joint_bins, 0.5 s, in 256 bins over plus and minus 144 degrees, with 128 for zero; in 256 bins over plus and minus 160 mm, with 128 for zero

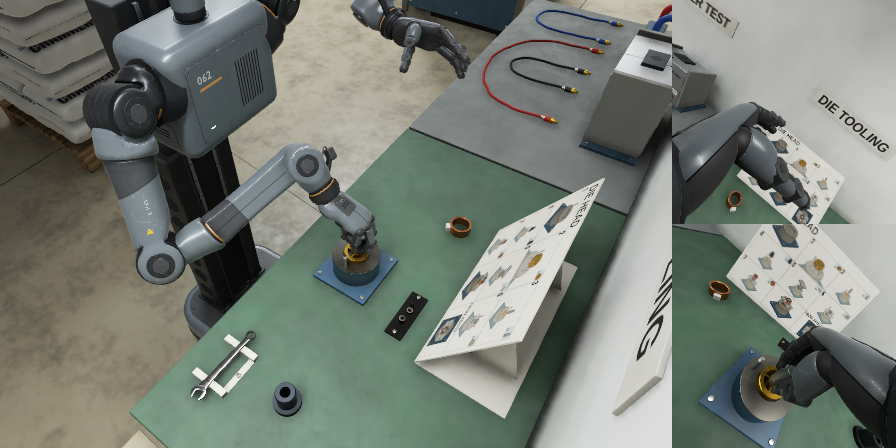R joints 16 24 -52 127 -4 -94 56, 453 -27 104, 1 0 -100, 100 7 1, 15, tips 16 33 122, 25 64 124, 6 65 125, -13 41 58. L joints 169 21 145 144 -55 -70 -61, 467 229 405, 61 -75 -27, -78 -62 -3, 96, tips 17 13 122, 29 -106 123, 6 -107 125, -18 -107 121. Torso joints 687. Base. Camera 812 -577 918, -39 52 -76, 82 57 -3

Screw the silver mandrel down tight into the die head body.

129 120 127 122 120 117 141 49 124 101 141 129 142 133 128 145 135 128 127 129 129 128 128 128 128 128 128 255 128 128 128 128 128 128 128 128 128 128 128 128 127 128 128 128
